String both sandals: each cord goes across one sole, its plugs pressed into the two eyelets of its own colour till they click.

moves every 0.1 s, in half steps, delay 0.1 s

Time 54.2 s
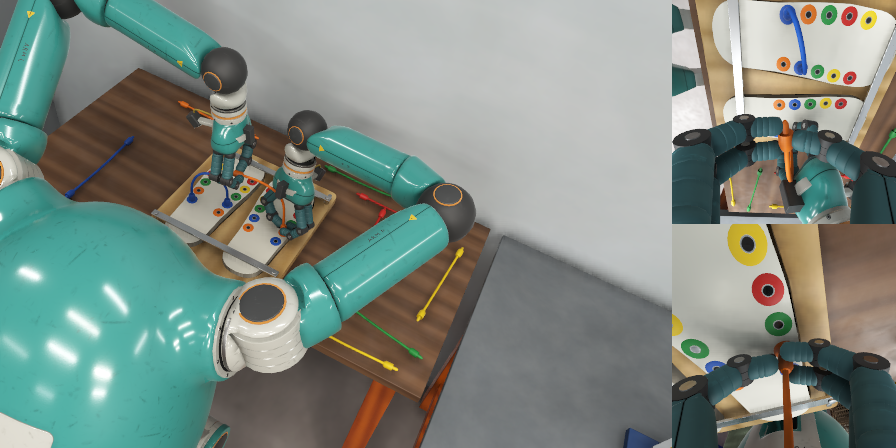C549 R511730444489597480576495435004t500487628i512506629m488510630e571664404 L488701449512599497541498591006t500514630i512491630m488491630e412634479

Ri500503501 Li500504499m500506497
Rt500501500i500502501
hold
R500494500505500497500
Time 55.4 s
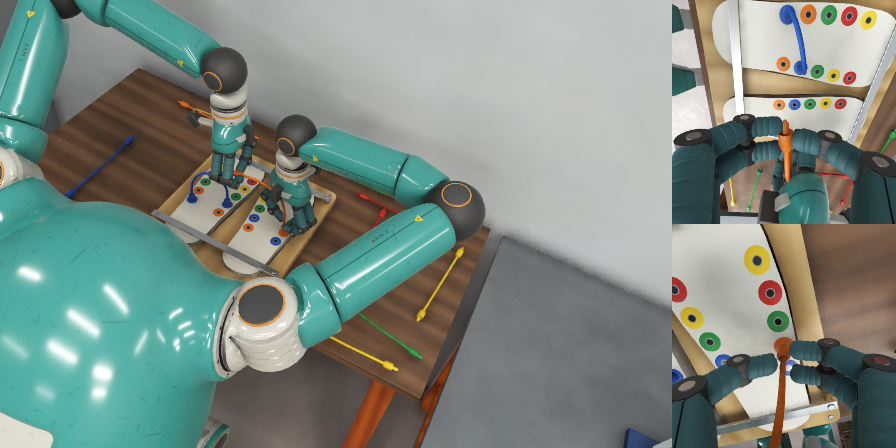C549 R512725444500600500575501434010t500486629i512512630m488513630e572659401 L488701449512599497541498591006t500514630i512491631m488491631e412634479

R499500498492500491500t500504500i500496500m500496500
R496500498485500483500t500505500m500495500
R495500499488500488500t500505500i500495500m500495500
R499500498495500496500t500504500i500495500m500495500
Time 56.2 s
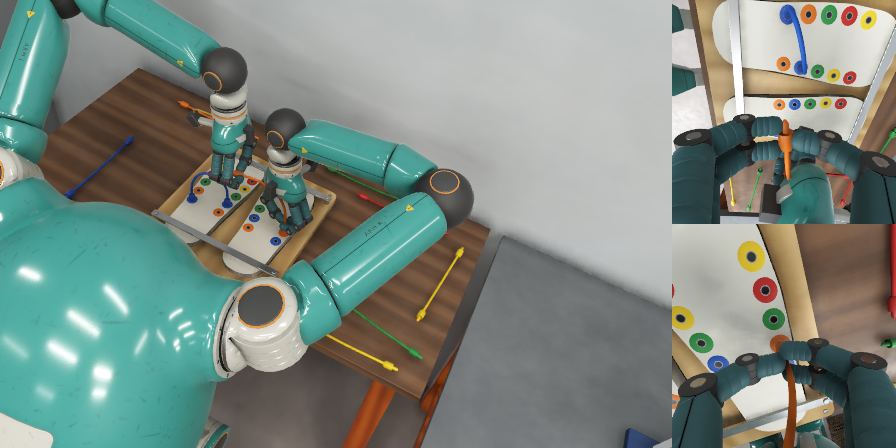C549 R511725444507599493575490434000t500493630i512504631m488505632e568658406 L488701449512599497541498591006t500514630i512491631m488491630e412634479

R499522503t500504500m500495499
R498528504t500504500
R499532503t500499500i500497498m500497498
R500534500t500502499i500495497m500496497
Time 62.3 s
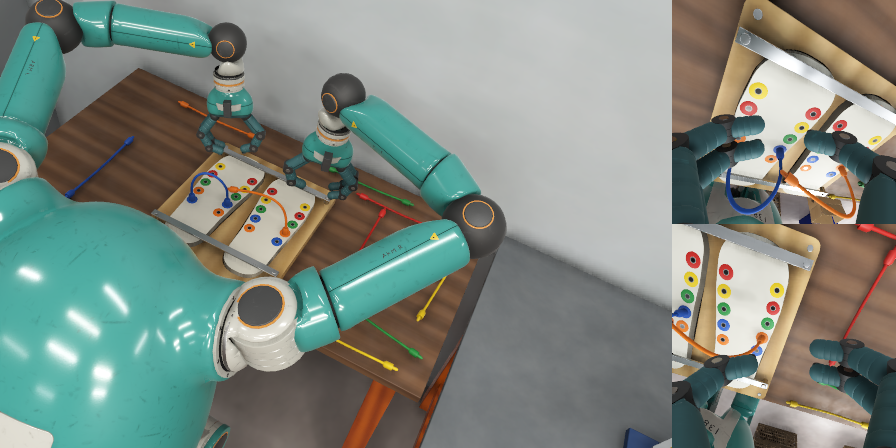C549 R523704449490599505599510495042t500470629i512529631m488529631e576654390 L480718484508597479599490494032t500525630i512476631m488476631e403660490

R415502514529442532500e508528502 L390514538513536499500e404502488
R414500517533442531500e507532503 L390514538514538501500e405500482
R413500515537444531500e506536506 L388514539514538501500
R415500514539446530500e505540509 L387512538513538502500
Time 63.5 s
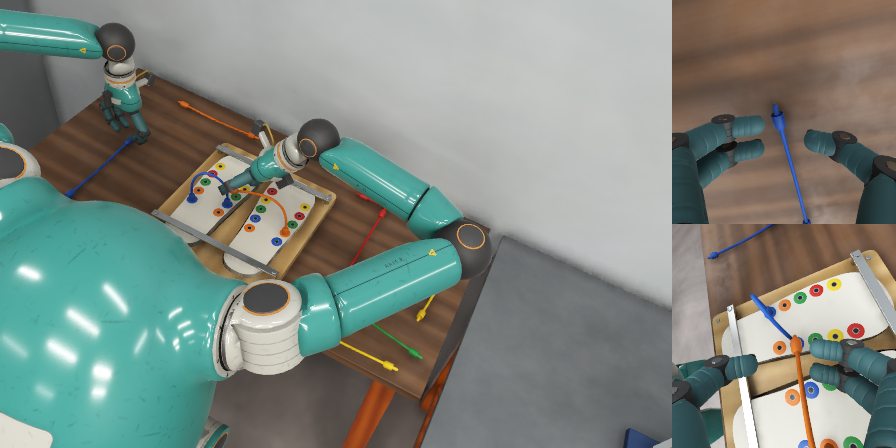C549 R487710455442578525563524574042t500470629i512529631m488529631e579672393 L424733503500600499575500434032t500525630i512476631m488476631e356662475

hold
hold
R499510505499506498500t500506500i500495500m500495500
R496522509500512496500
R493528511500516496500i500495500m500495500
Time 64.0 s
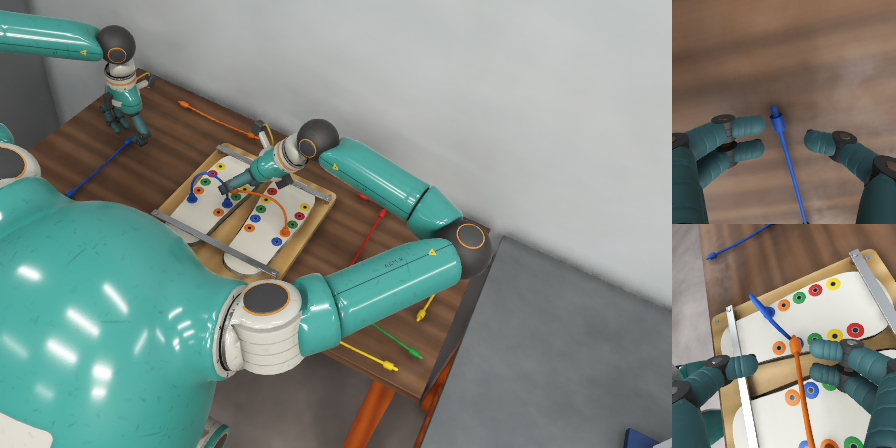C549 R487711456443578525565524573040t500471629i512528631m488528631e578672394 L424733503500600500575500434032t500525630i512476631m488476631e356662476

R493530511500516496500t500503500i500495500m500495500
R492526510500510496500i500495500m500495500e491500517
R490522506499506498500t500502500i500495500m500495500e494500513 Le499496498
R490516503500504500500t500503500i500495500m500495500
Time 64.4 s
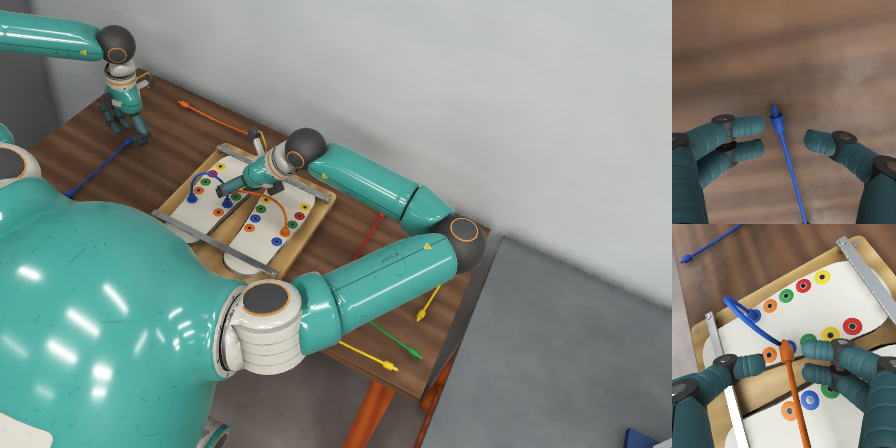C549 R486717458448580531572522566028t500476630i512521631m488522631e577673397 L424733503500600500575500434032t500525630i512476631m488476631e356663476

R495510503t500503500i500495500m500495500
R498508501500502500500t500504500i500495500m500495500 L500502500
Rt500504500i500495500m500495500
Rt500504500i500495500m500495500
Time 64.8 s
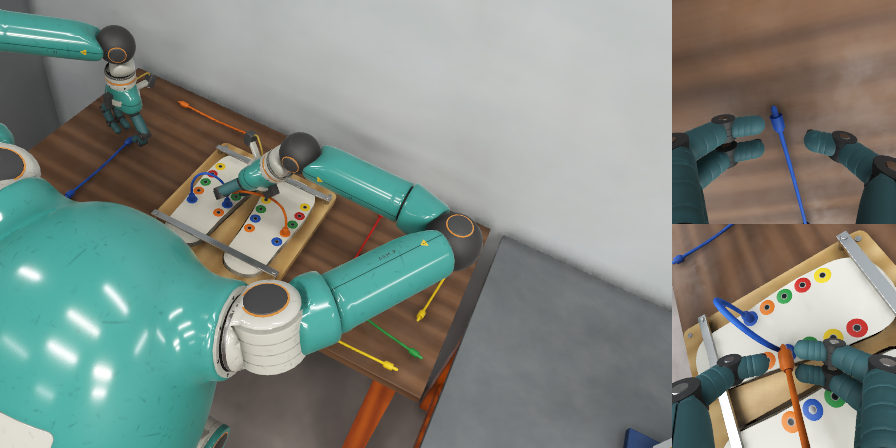C549 R484720459449580532574522564019t500479630i512516631m488516631e576674398 L424733503500600500575500434032t500525630i512476631m488476631e356662476

R500500500t500504500i500495500m500495500
Rt500504500i500495500m500495500
Rt500504500i500495500m500495500
Rt500505500i500495500m500495500
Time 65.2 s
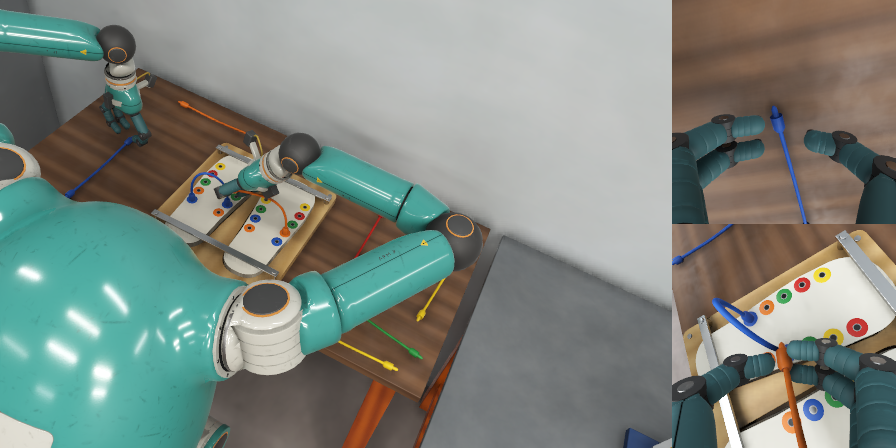C549 R484720459449580532574522564009t500484630i512510631m488510631e576674398 L424733503500600500575500434032t500525630i512476631m488476631e356662476

Rt500500499i500499499m500499499
Rt500502498i500497498m500498498
Rt500505496i500495496m500496497
Rt500507496m500495497
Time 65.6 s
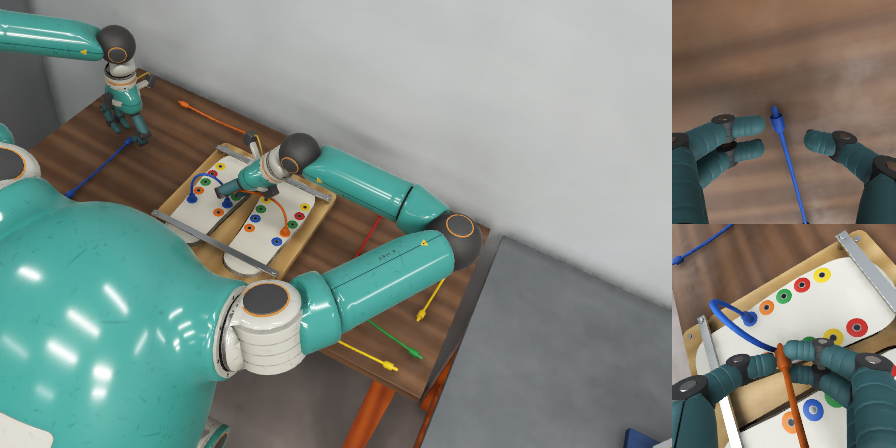C549 R484720459449580532574522564005t500486629i512508631m488508630e576674398 L424733503500600500575500434032t500525630i512476631m488476631e356662476

R502500499498500497500
R511492496486504485500t500507496i500493496m500495498
R522486489474508472500i500494497
R528478488465512461500t500507496m500494497
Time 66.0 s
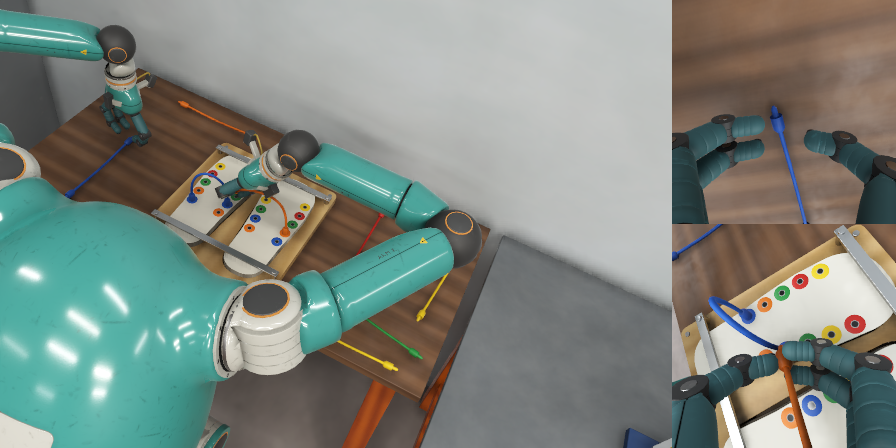C549 R485720458453583529576521562002t500488629i512506629m488507630e575672400 L424733503500600500575500434032t500525630i512476631m488476631e356662476

R533476485460514454500t500506497i500498499m500494497
R532482479460516449500i500498500
R527492475463516450500e434444554
R516512465467516452500t500507497i500497500m500493497e435462551
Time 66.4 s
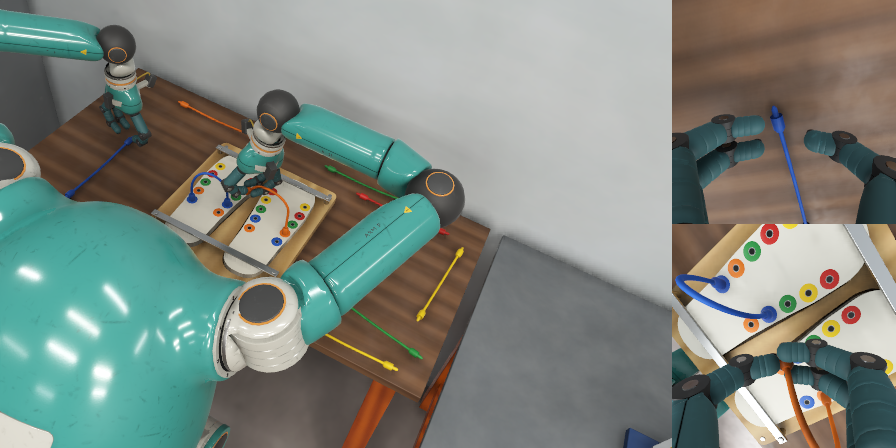C549 R492716454485599506587510549000t500488629i512503628m488507630e565660411 L424733503500600500575500434032t500525630i512476631m488476631e356662476

R506532459471512456500t500507496
R498538466482508471500
R494532478492504486500
R497518488497502495500
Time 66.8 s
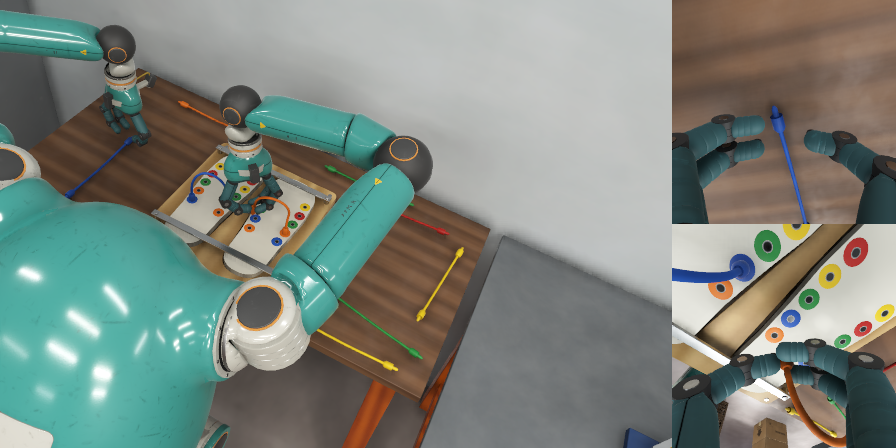C549 R495721446514598486591492540000t500489629i512502629m488507631e553656420 L424733503500600500575500434032t500525630i512476631m488476631e356662476

R500506496
hold
hold
hold
R497514502495500499500
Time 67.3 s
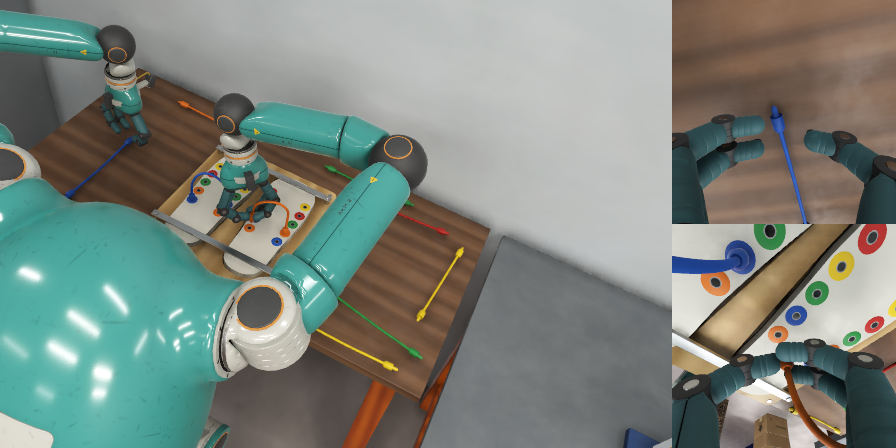C549 R495724444517597484592491539000t500489629i512502629m488507631e552657422 L424733503500600500575500434032t500525630i512476631m488476631e356662476

R492526502492500498500
R495526499
R500516496
R501510495500500500500
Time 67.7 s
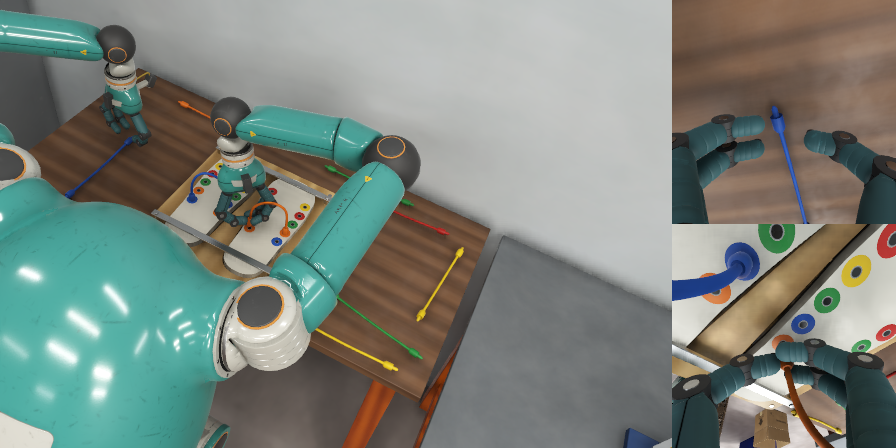C549 R494728445517597481591491540000t500489629i512502629m488507631e550660424 L424733503500600500575500434032t500525630i512476631m488476631e356662476

R501510497
R500512500
R499514498
R499510498
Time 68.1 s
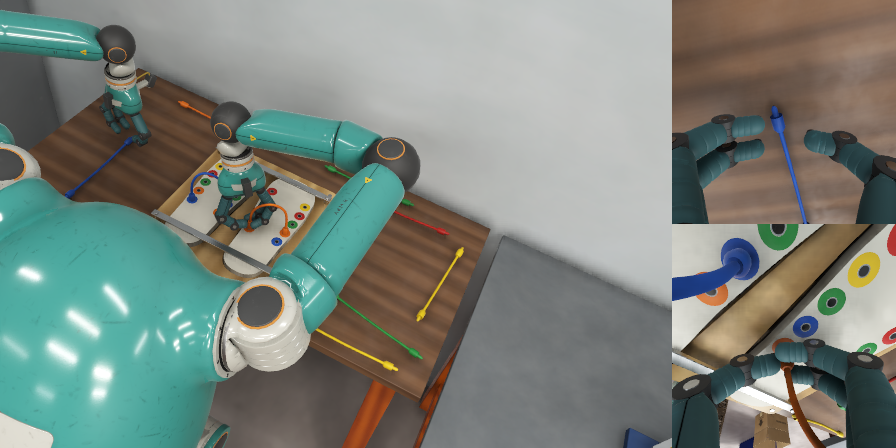C549 R494730444518597481591491539000t500489629i512501628m488507631e550661424 L424733503500600500575500434032t500525630i512476631m488476631e356662476

R499508498
hold
hold
Rt500506497i500499500
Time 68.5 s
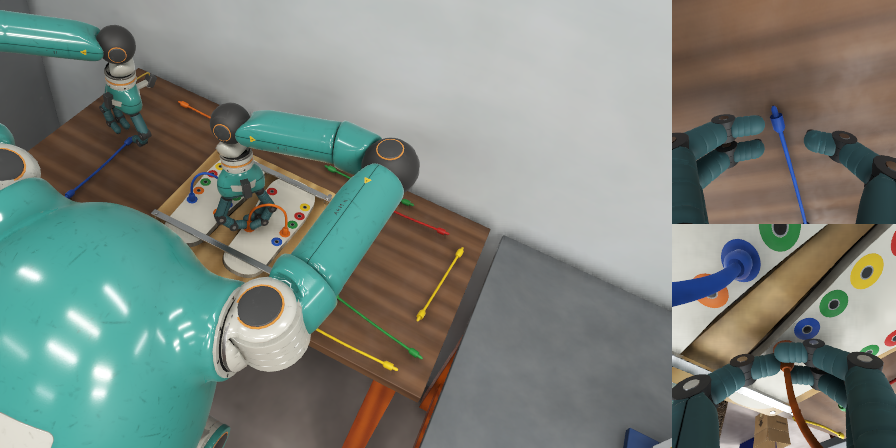C549 R493730444518597481591491539000t500489629i512501628m488507630e550661424 L424733503500600500575500434032t500525630i512476631m488476631e356662476

Rt500502499i500505502m500499499
Rt500498500i500510503m500504500
Rt500497501i500512503m500506501
Rt500496501i500513504m500505501
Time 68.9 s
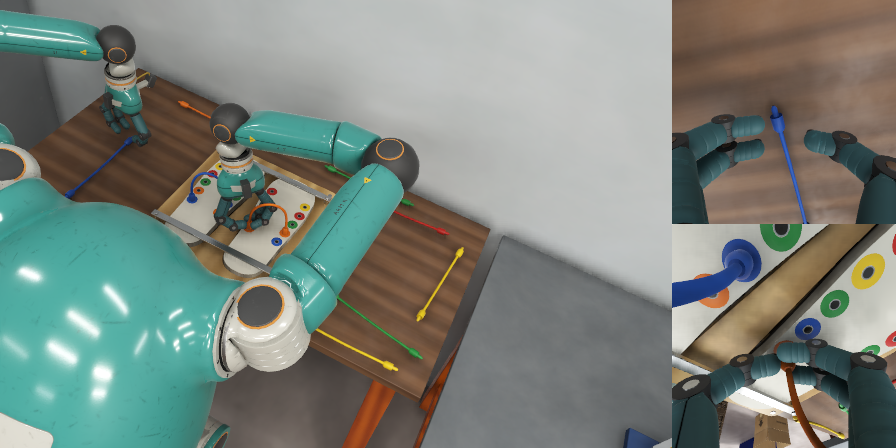C549 R493730444518597481591491539002t500488629i512504628m488510630e550661424 L424733503500600500575500434032t500525630i512476631m488476631e356662476

Ri500512504m500504501
Rt500499500i500511504
hold
R503500498501500502500i500507503
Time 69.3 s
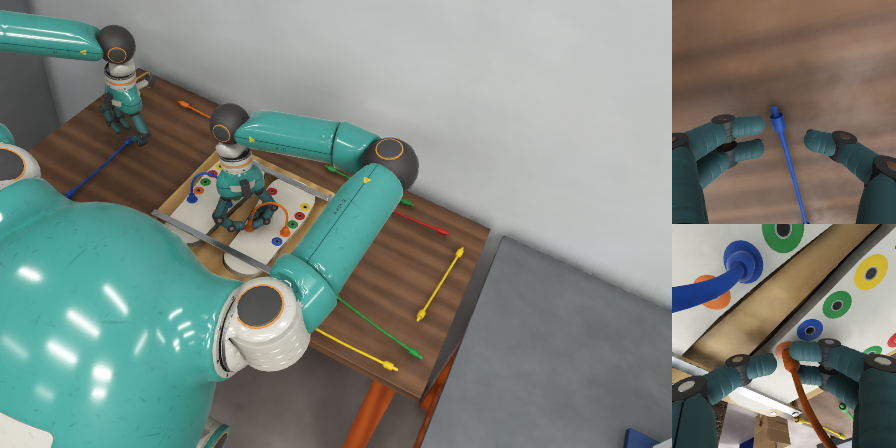C549 R493731444518597481591491540012t500485629i512515630m488514630e550661424 L424733503500600500575500434032t500525630i512476631m488476631e356662476

R501492502506500506500i500499500m500499500
R500482504516500516500i500496499
R502474503531500528500i500495499
R503476501530500526500
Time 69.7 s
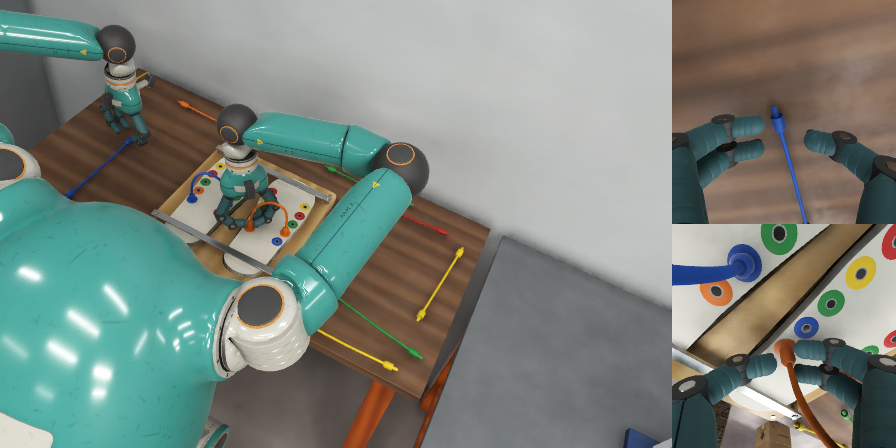C549 R493728445509599490592495539012t500485629i512516631m488514631e554661421 L424733503500600500575500434032t500525630i512476631m488476631e356662476

R502486499515500514500
hold
hold
hold
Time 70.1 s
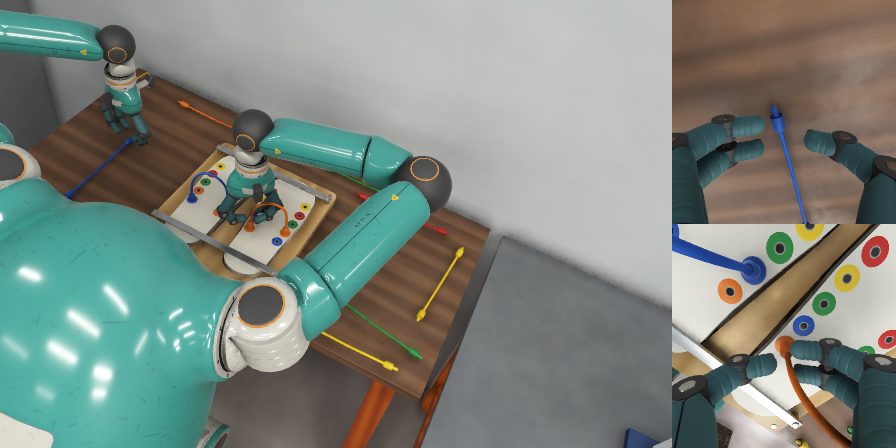C549 R493726445500600500592500539011t500485629i512513631m488514631e561660414 L424733503500600500575500434032t500525630i512476631m488476631e356662476

R503502501504500488500t500504500i500495500m500495500 L497516507502502499500t500493500i500505500m500505500
R504502502508500479500e472476519 L495532515
R500500504t500504500i500495500m500495500 L496536512i500505500m500505500
R501500502502500496500t500504500i500495500m500495500 L498528504t500497500i500505500m500505500
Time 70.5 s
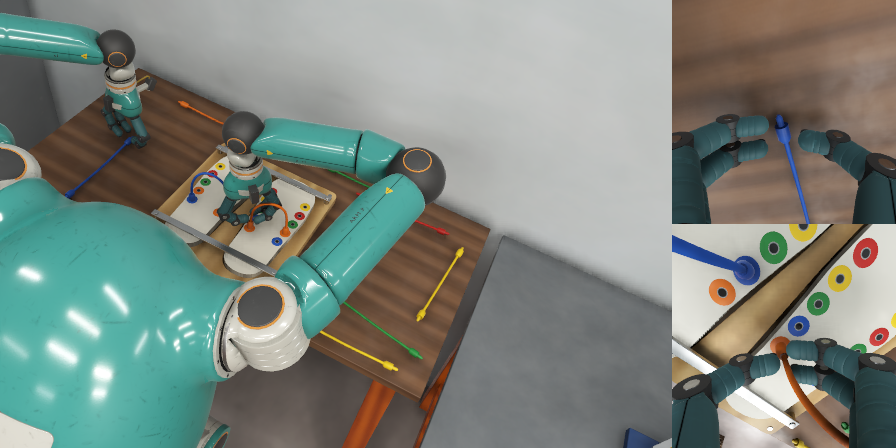C549 R494726445509600504592490539004t500489629i512509631m488510631e559658416 L424738505500600500575500434022t500520630i512480631m488480631e356663476

Rt500504500i500495500m500495500 L500514500i500505500m500505500
R500502500t500504500i500495500m500495500 Lt500498500i500505500m500505500
R498508501t500504500i500495500m500495500 Lt500497500i500505500m500505500
R497516499t500504500i500495500m500494500 L500502500t500496500i500505500m500505500
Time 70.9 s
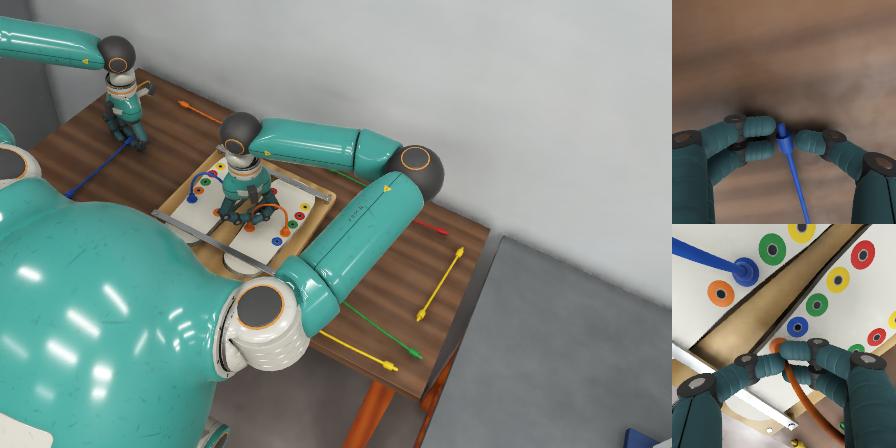C549 R494726445509599504592490538000t500492630i512504631m488505631e558657417 L424740505500600500575500434014t500517630i512486631m488485631e356664476

R496522498t500500499i500499499m500498499 Lt500496500i500505500m500505500
R493528497t500502499i500497498m500497498 Lt500501500i500501500m500505500
R496532498t500504498i500495496m500495496 Lt500500499i500501499m500501499
R497532499t500505499i500494497 Lt500498498i500502498m500501498
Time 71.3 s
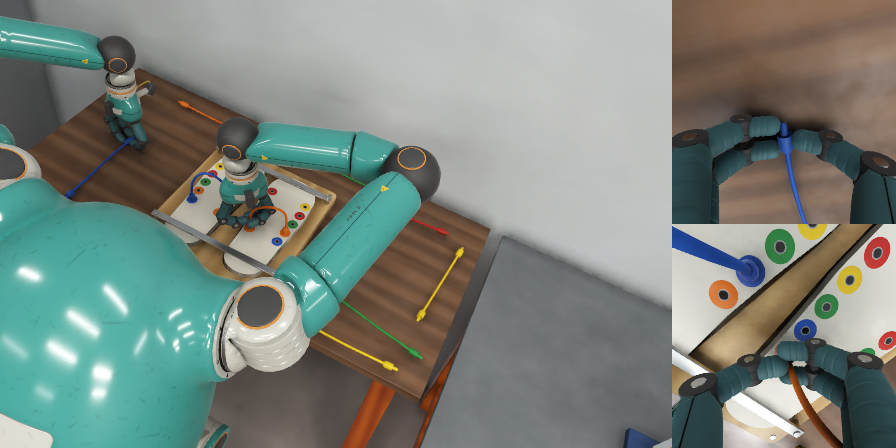C549 R493729445510599505592489538000t500495626i512502630m488503629e557659418 L424740505500600501575500434009t500516630i512489631m488490631e356664476

R499532498t500504500 Lt500494497i500504498m500502498
R500530500497500499500 Lt500493497i500505498m500504498
Rm500498501
Li500505498m500505498
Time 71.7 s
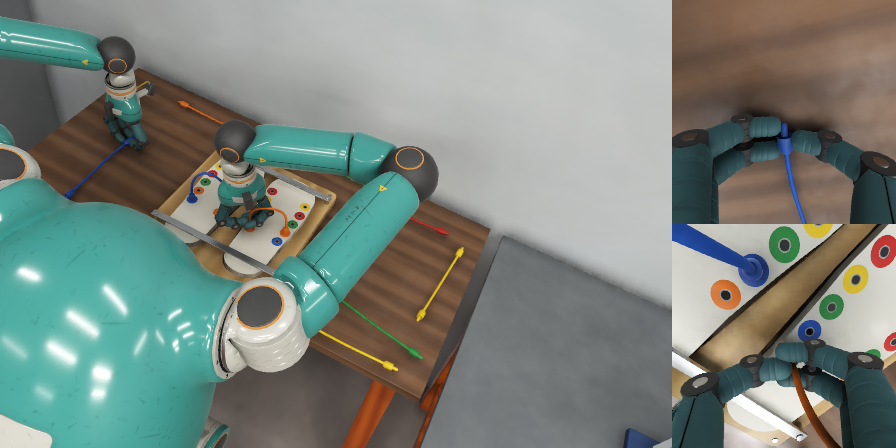C549 R492730445510599505592489538000t500497623i512502628m488500627e556659418 L423740505500600500575500434007t500514629i512490630m488490630e356664476

hold
hold
Lt500494497i500505498m500505498
L500502504
hold
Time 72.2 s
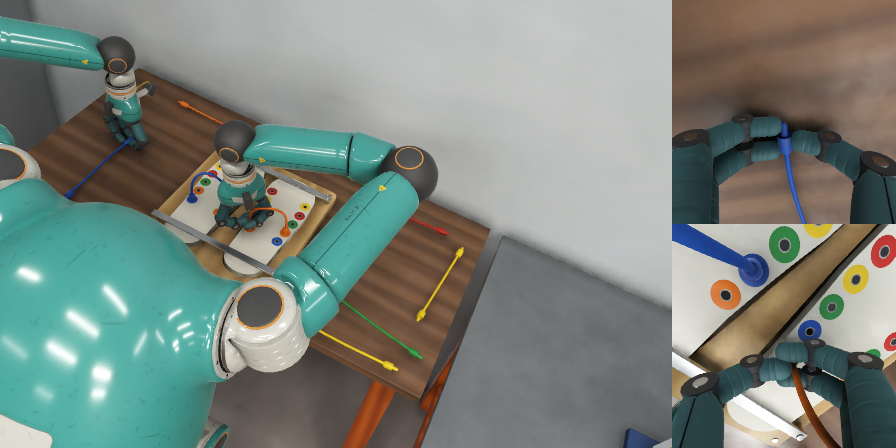C549 R492730445510599505592489538000t500497623i512502628m488500627e556659419 L423740505500600501575500434006t500514629i512490630m488490630e356664476

hold
L502502503
hold
R503520501t500500503i500497500m500500501
R503508501t500494505i500504502m500506503
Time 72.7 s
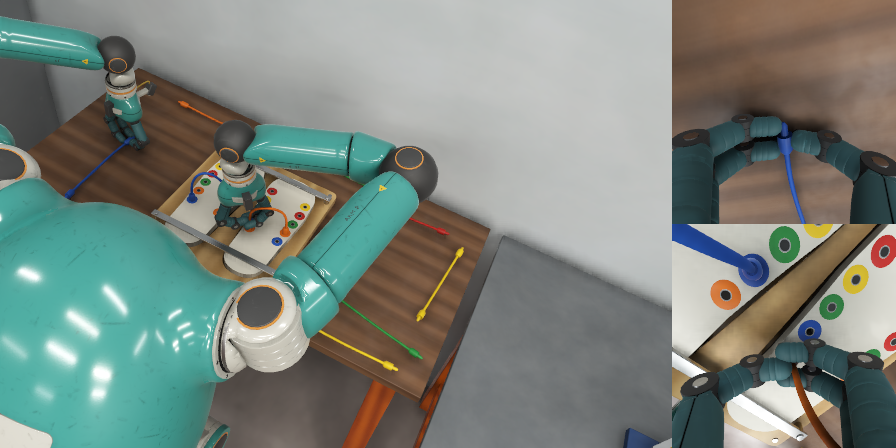C549 R492730445510599505592489538000t500497623i512502628m488500627e556659419 L424740505500600501575500434006t500514629i512490630m488490630e357664477

R504494502495500508500t500488506i500512503m500513504
R508480502491500517500t500486506i500514503m500516504
R509476504494500518500t500489504m500515503
R505486501496500509500t500495501m500508501
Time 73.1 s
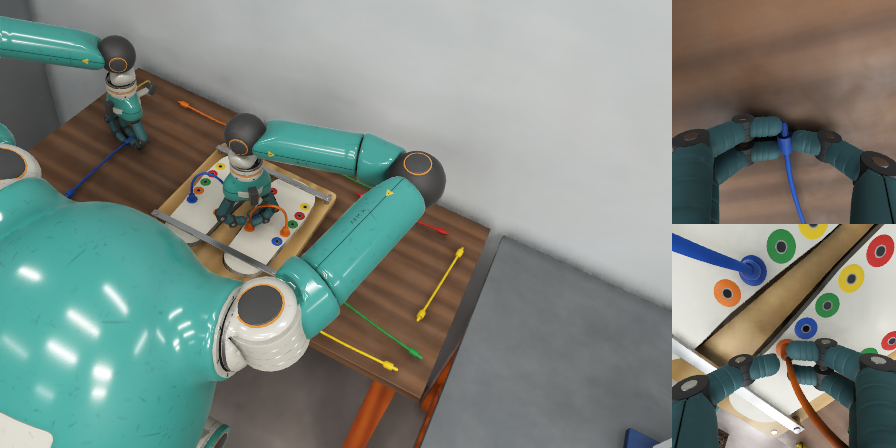C549 R493727445502600501592497539009t500486629i512512631m488512631e559660416 L424740505500600500575500434006t500514629i512490630m488490630e357664477

Rm500502500
hold
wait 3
R498502501
hold
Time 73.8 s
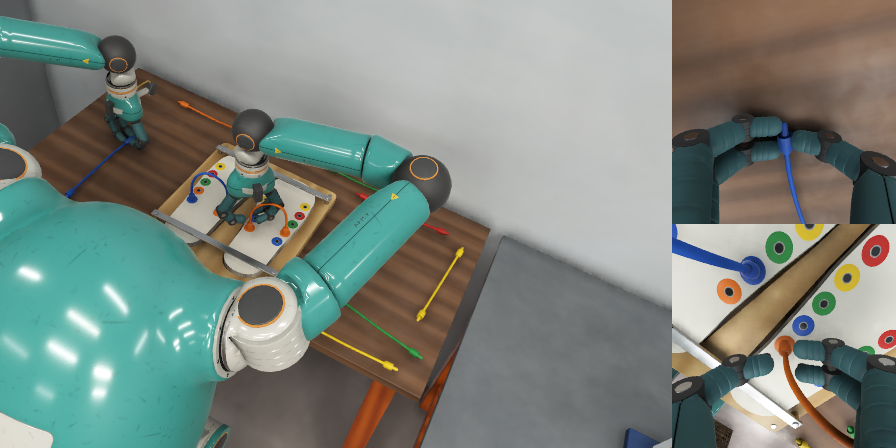C549 R494726445500600500592500539016t500483630i512516631m488517631e561660414 L424740505500600500575500434006t500514629i512490630m488490630e357664477

hold
hold
Rt500492500i500508499m500507499 L499476498
R499498503t500487501i500513500m500513500 L498446497
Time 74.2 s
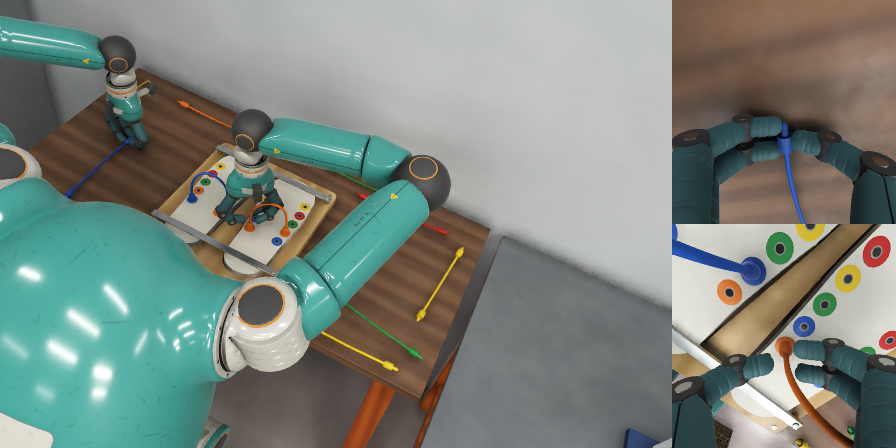C549 R493726445500600500592500539017t500483630i512516631m488517631e561660415 L424740505500600500575500434006t500514629i512490630m488490630e357664477

R490492522t500488501i500512500 L495416491
R482484544m500507500 L492400484
R479468550 L493392476498496501500
R481450546e468470517 L500390469499488503500
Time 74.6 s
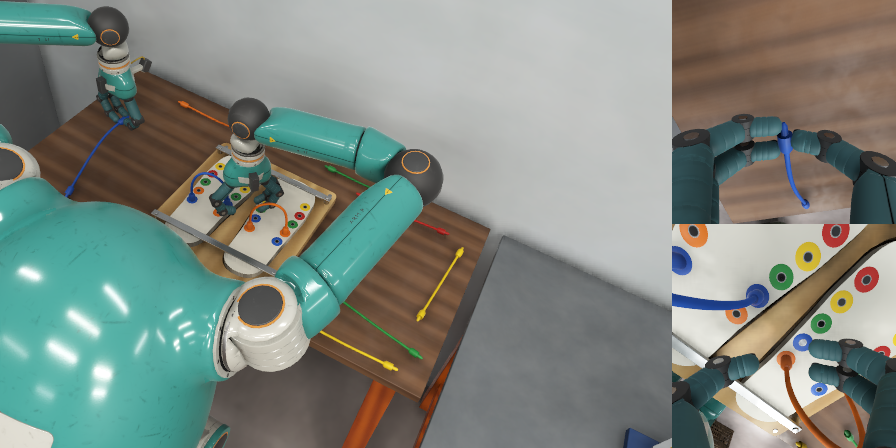C549 R491723451500600500592500539042t500470630i512528631m488529631e558660417 L422721502501600501575500434006t500514629i512490630m488490630e354660473

R488434531t500500499 L515394463499474503500e511470498
R497424514500502500500 L528398457499462503500
R507426500502514499500 L538402454499454503500
R520438490502530496500 L544408453499448503500
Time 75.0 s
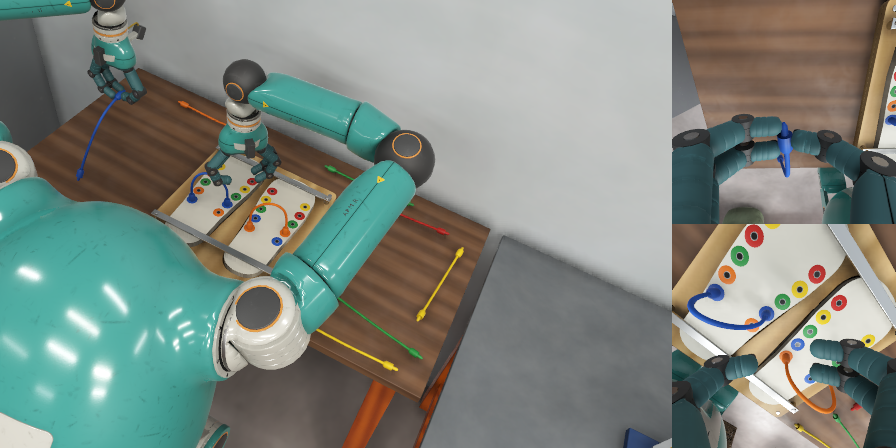C549 R489707456500600500594500535042t500470629i512529631m488529631e553650418 L427695492499600500590501456006t500514629i512490630m488490631e357652473

R533460485503548493500 L548406452500444504500
R543482479503562493500 L547408451500442504500e562452514
R547494474505568492500 L550414447500440504500e562448507
R546494475506568494500 L550426440500436504500e562448502
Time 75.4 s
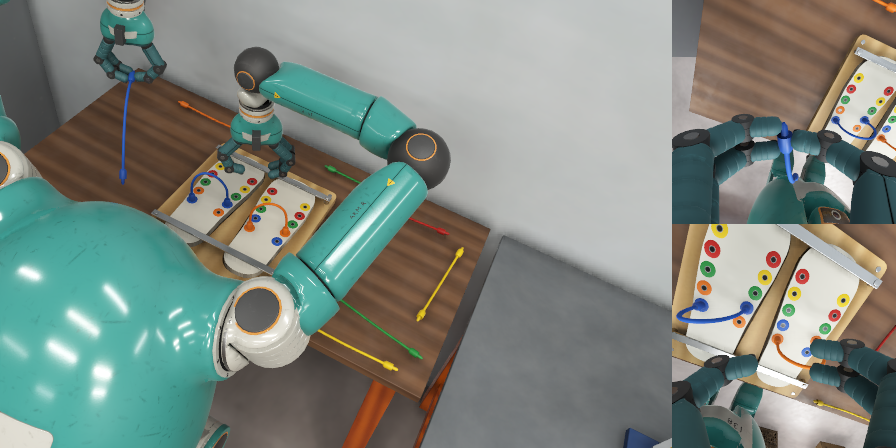C549 R497701453504600501600496499042t500470629i512529631m488529631e556646413 L437677483497600500600503492006t500514629i512490630m488490631e367645476

R546496475508568493500 L550450432502432503500e560452499
R546494475508568493500 L553472429502430503500e555456495
R544496476508568493500 L551490425503430505500e555458490
R542496477509564495500 L550498423503430505500
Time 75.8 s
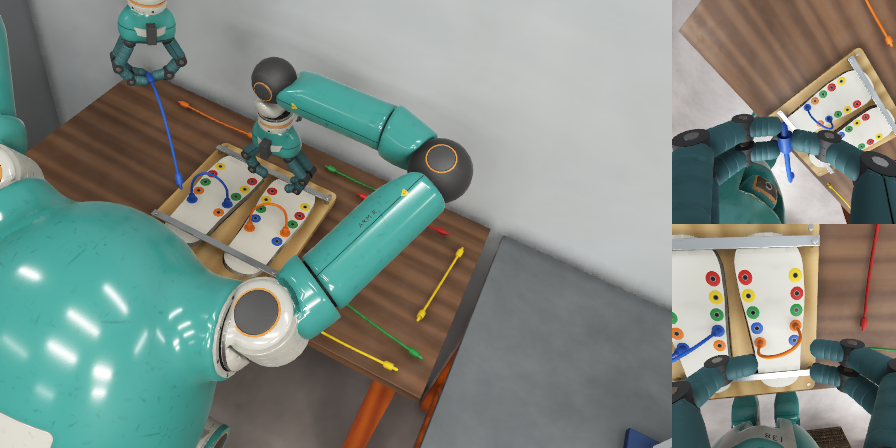C549 R507700447509600503586493449042t500470629i512529631m488529631e562642404 L448667468494600498591506541006t500514629i512490630m488490631e380635476

R535496481509552495500 L550500423505430504500
R527496486507540496500 L550502423505430504500
R514500492503522498500 L550502423505430504500e564470487
L551504425505430504500e573484493
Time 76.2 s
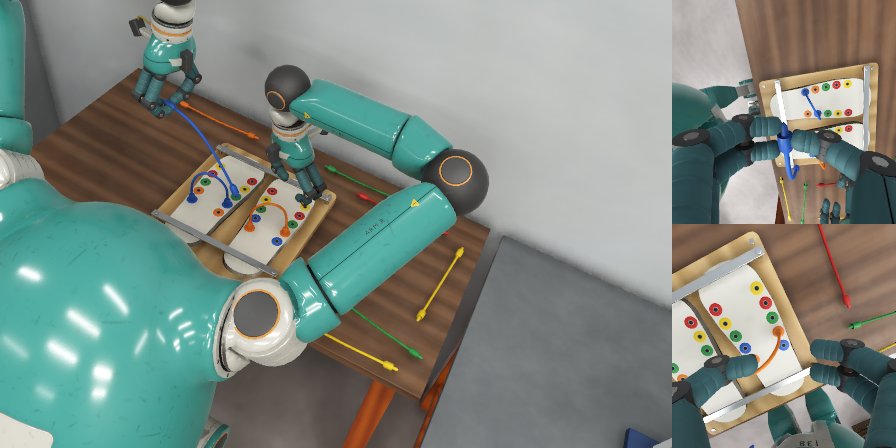C549 R514699444513599504562495422042t500470629i512529631m488529631e566640397 L459667451490599498558507581006t500514629i512490630m488490631e393625473

L549512426505432504500e575492492
L547522430507434503500m500506497e573494489
R500498500 L540530439507442503500e568500492
L534532447505452504500e560510499
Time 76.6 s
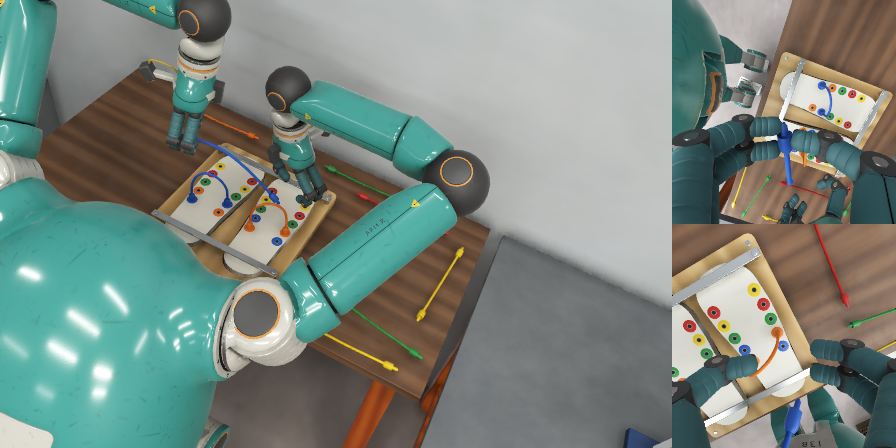C549 R514699444513599504561495421042t500470629i512529631m488529631e566640397 L470670435488599497511504599006t500514629i512490630m488490630e409623471

L524528462504466502500e548516502
L516520476503478501500e528510500
L507510489500488500500
hold
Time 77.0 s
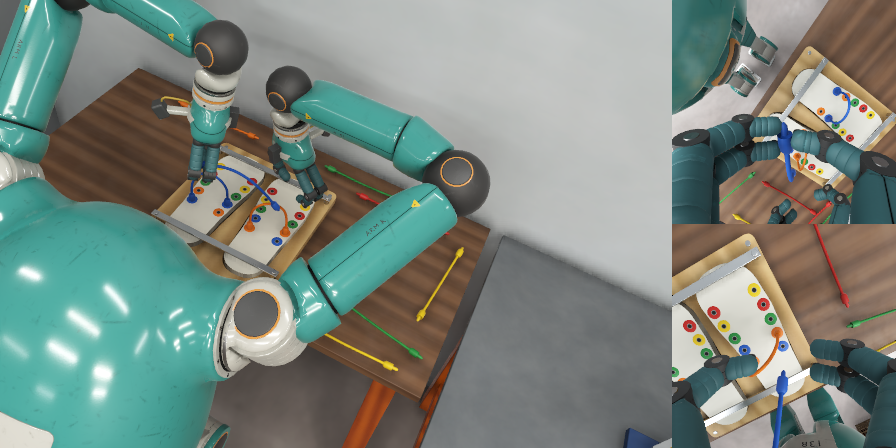C549 R514699444513599504562495421042t500470629i512529631m488529631e566640397 L474676427486599497489501599006t500514629i512490630m488490630e420625470

hold
hold
hold
hold
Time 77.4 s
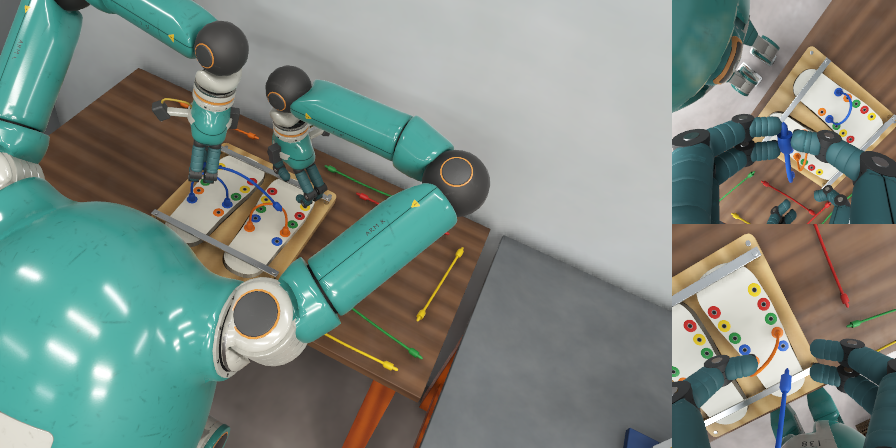C549 R514699444513599504562495421042t500470629i512529631m488529631e566640397 L474676427487599496488502599006t500514629i512490630m488490630e420625470

L499498498
hold
hold
hold
R490506495t500506500i500495500m500495500
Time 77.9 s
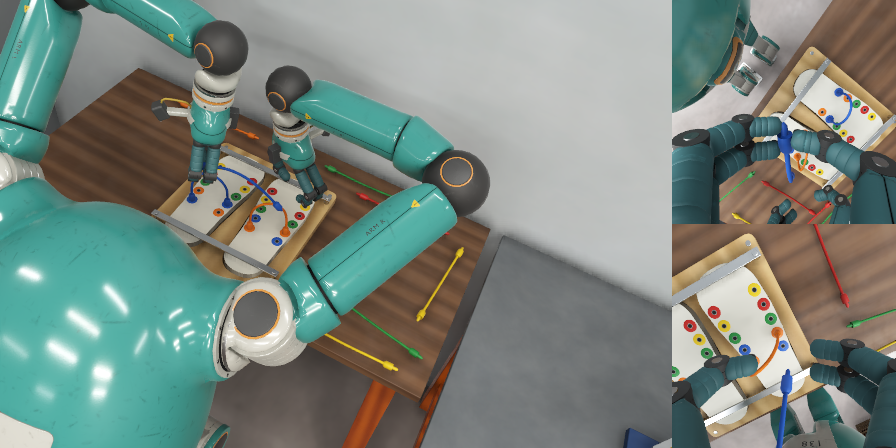C549 R514699444513599504562495421042t500470629i512529631m488529631e566640397 L474676427487599496488502599006t500514629i512490630m488490630e420624470

R478514487498498501500
R473518482i500495500m500495500
R473520482499498503500i500495500m500495500e492498510
R478520483t500502500i500495500m500495500e494496506
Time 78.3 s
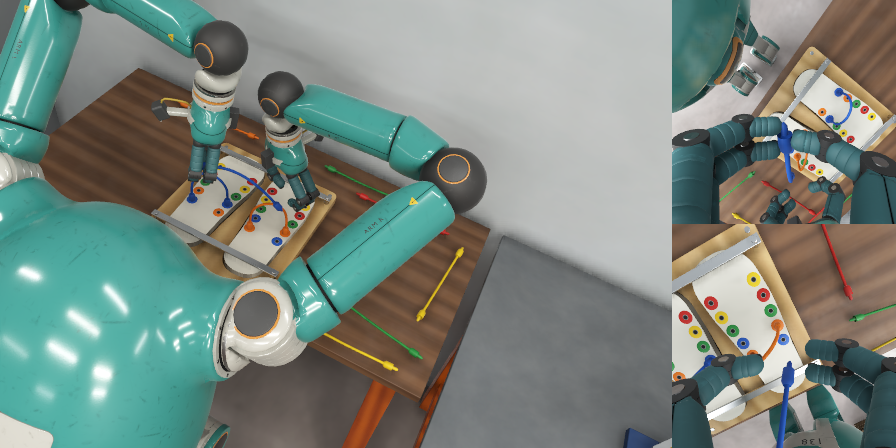C549 R510702441513599503562495422033t500475629i512525631m488525631e565640399 L474676427487599496488502599006t500514629i512490630m488490630e420624470

R485516486t500502500i500495500m500495500
R487514489t500503500i500495500m500495500
R491510493500498500500t500503500i500495500m500495500
R495506496t500504500i500495500m500495500
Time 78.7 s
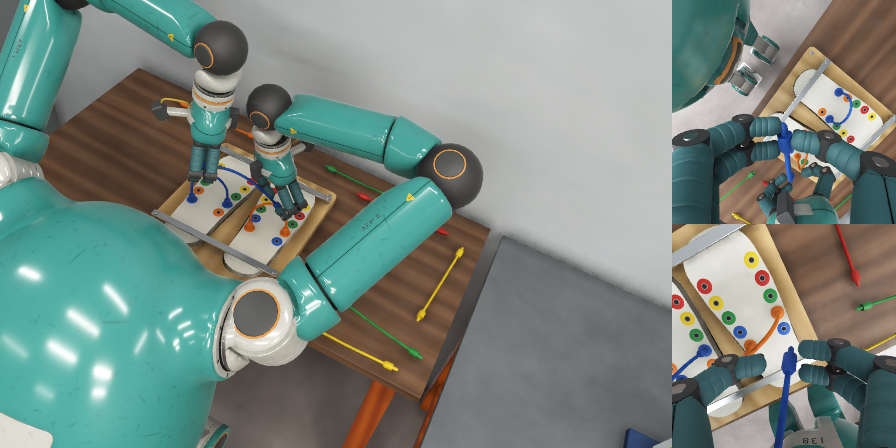C549 R506705438512599504563495422025t500477630i512519631m488519631e564640400 L474676427487599496488502599006t500514629i512490630m488490630e420624470

Rt500504500i500495500m500495500
Rt500504500i500495500m500495500
Rt500504500i500495500m500495500
Rt500504500i500495500m500495500
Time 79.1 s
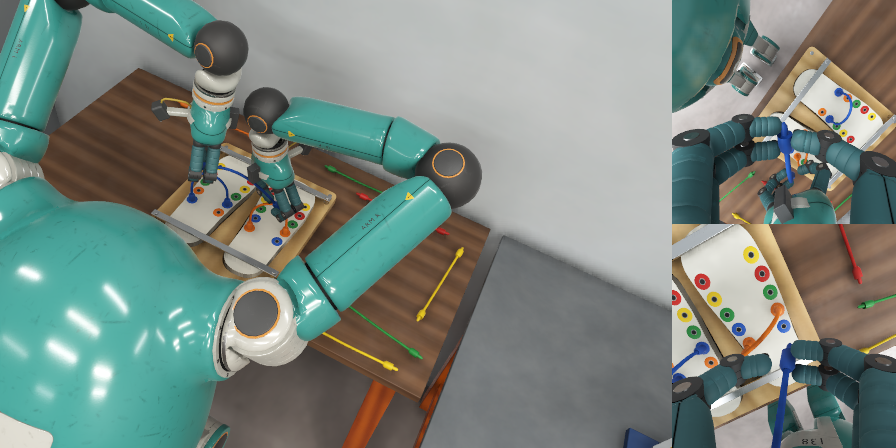C549 R505706438512599504563495423014t500482630i512513631m488513631e564640400 L474676427487599496488502599006t500514629i512490630m488490630e420624470

Rt500505500i500495500m500495500
Rt500505500i500495500m500495500
Rt500500499i500499499m500500499
Rt500502497i500497497m500499498
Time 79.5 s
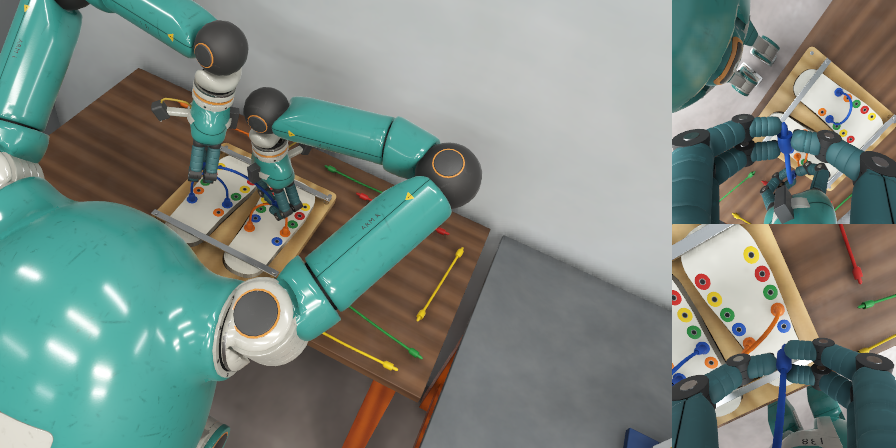C549 R506706438512599504563495423005t500486630i512508632m488508631e564640400 L474676427487599496488502599006t500514629i512490630m488490630e420624470

Rt500505496i500495496m500497497
Rt500506496m500496497
Ri500495497m500496498
Rt500505498i500494497m500496499 Lt500495498
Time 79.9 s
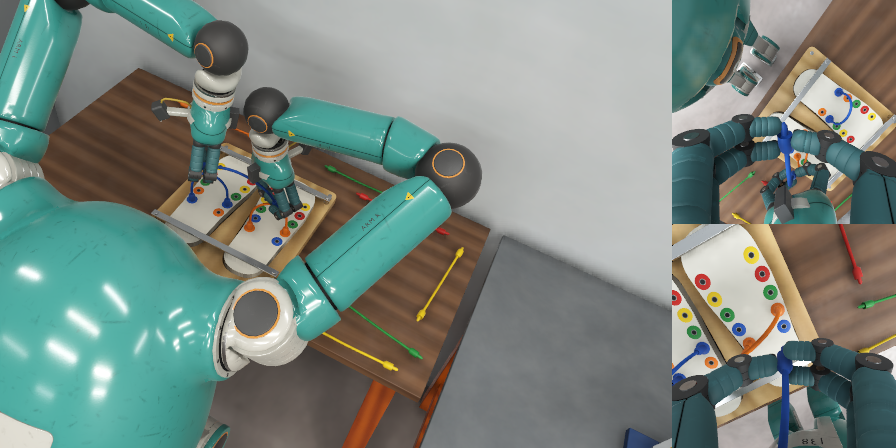C549 R506706438512599504563495423003t500488628i512508630m488507629e564640400 L474676427487599496488502599006t500514629i512490630m488490630e420624470

R500500500498498501500t500504499i500495498 L502504499
R502500499496480505500t500503499m500498500 L504518500501498497500
R504502500491458508500t500503499 L510534501501498495500
R506502499490442511500 L517550501504498491500
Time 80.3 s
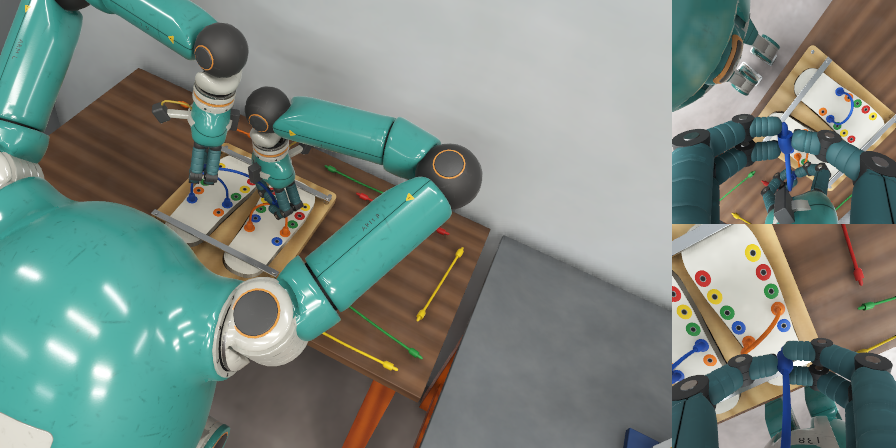C549 R506706437510600503571495430002t500488628i512507631m488506630e566642400 L475678427488599497487502599006t500514630i512490630m488491630e420625471

R508506498488434512500t500504499m500497499 L519562500504498488500
R508522498491434512500i500494497e518528491 L519568500504496488500
R504542500493440511500t500505498m500496498 L520566502503496489500
R503562501490456506500i500493496 L519558500503498489500
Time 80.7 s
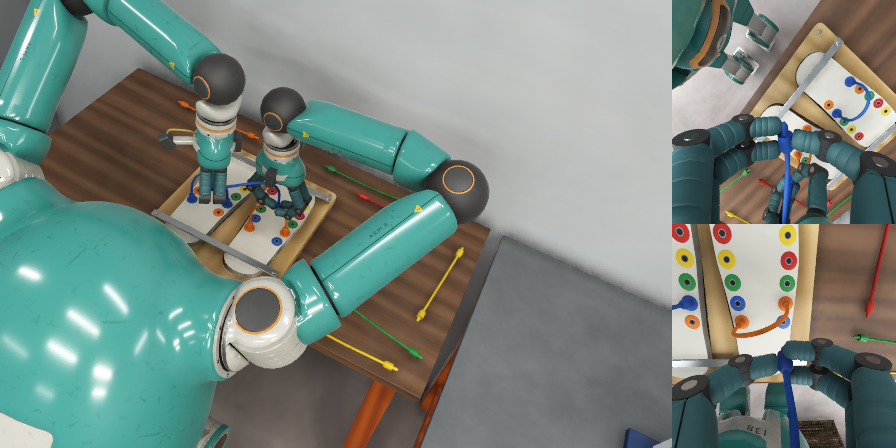C549 R507708437502600499594498466002t500488629i512507631m488506630e569647398 L479690427495600499485500599006t500514630i512491631m488491630e422628472

R501572502485476502500 L516548500501498490500
R499564503482490501500t500503499i500494497m500497499 L512538500500498493500
R498548501481498500500 L508528502501498495500
R500524500488500500500 L505514501
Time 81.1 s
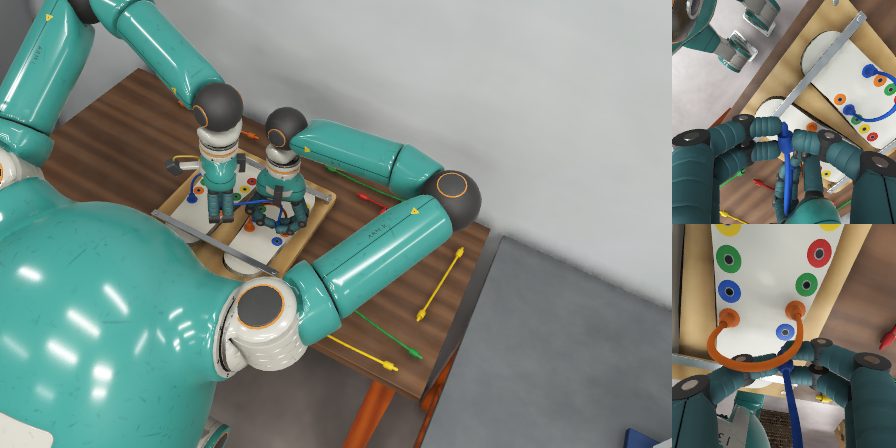C549 R507724438500599487599498488002t500488629i512507631m488506630e569658405 L483702427502600501483500599006t500514630i512491631m488491630e425633474

Ri500494496 L502504499
hold
R500500500
R500502500
